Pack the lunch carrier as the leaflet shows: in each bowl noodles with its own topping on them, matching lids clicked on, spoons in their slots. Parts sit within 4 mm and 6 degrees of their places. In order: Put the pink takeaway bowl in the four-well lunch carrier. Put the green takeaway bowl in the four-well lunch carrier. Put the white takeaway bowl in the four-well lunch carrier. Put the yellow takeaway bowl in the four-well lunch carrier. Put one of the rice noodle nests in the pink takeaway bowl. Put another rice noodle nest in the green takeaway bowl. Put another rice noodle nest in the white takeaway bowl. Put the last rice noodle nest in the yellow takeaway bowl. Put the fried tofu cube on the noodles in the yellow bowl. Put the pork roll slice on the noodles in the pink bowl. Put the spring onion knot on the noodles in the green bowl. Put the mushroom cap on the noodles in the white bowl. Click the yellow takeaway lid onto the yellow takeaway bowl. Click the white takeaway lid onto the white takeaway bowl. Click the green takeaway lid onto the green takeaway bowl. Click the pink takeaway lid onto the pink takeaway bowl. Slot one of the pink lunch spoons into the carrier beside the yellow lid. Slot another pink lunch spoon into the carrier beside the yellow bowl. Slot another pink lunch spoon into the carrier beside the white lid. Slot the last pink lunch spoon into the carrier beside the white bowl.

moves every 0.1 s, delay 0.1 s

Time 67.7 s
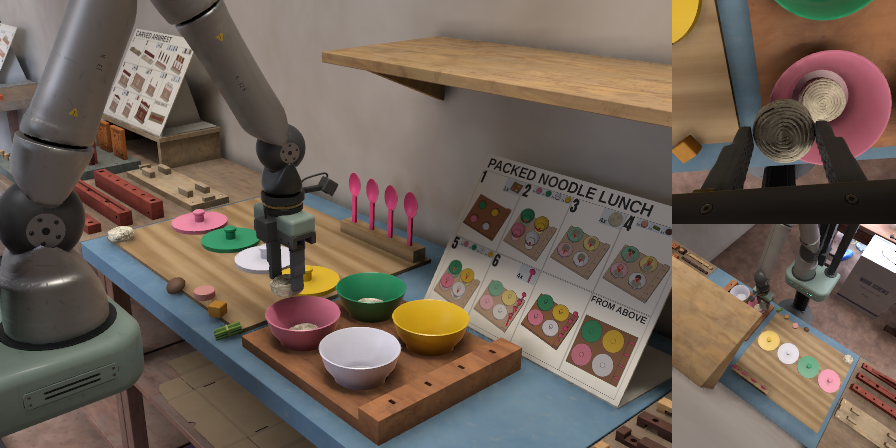C522 R481637531500600501562501422052e432505511

R533497458
R534498458
R533501459
R532507461
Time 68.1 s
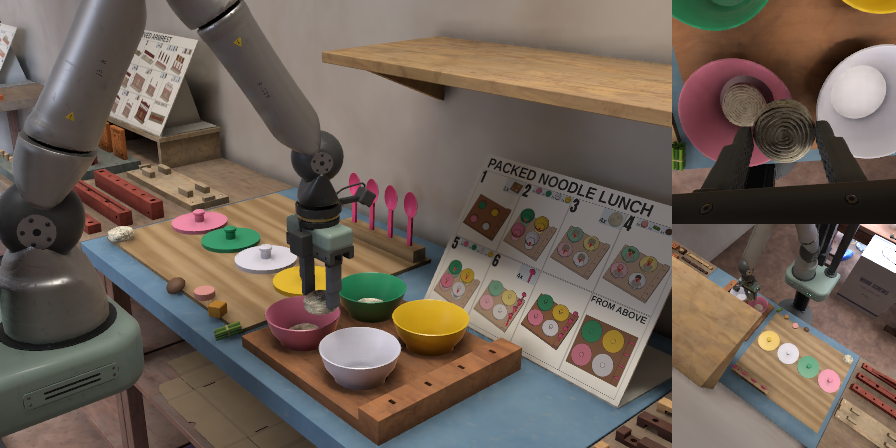C522 R494637515500600500562500422052e439508504

R529512465
R520516475500500500500
R510517486
R504511495
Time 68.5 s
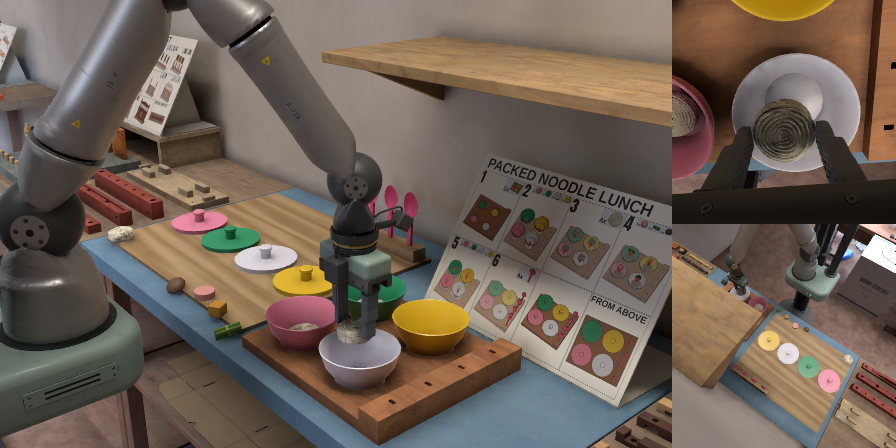C522 R504642501499600501562501422052e449513499

hold
hold
R500513501
R500525500499500501500
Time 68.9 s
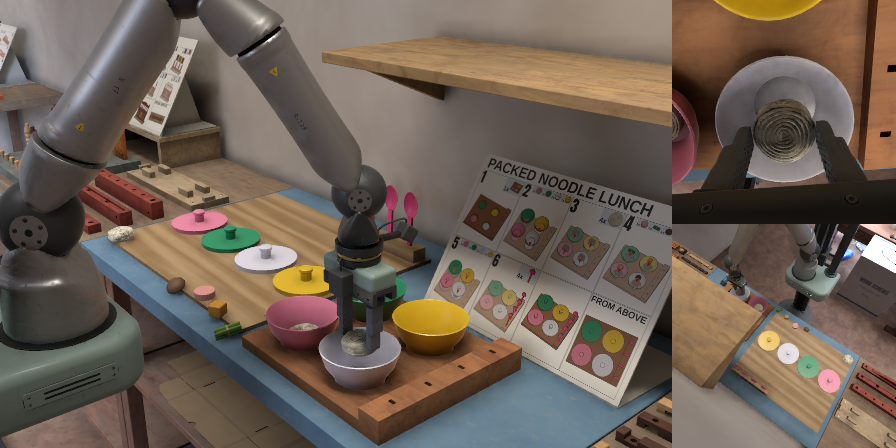C522 R504646501500600500562500422052e451515499

R500528500
R500524500
R500514500
R500505500500500499510
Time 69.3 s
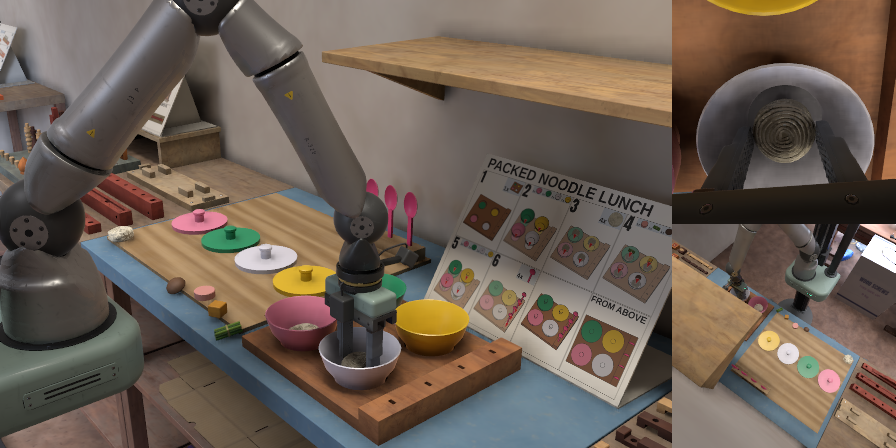C522 R505656501499600499562500422052e458521500

R499501500500500499505
R500500500
hold
hold
